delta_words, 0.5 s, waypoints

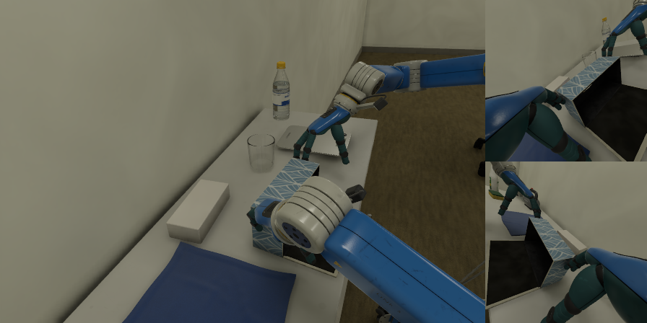R 175 443 713, -3 96 -29, -99 -6 -11, 96, tips 15 -12 123, 22 97 126, 4 106 125. L 51 443 448, 20 95 25, 66 6 -74, 96, tips 15 12 123, 22 -109 123, 4 -106 125. Camera 536, -3 52 86, 100 6 0

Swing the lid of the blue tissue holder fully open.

R right 17 up 22 away 17 tipaway 0t500500500i500507498 L left 8 up 27 near 14 cw 1t500500500i502501501
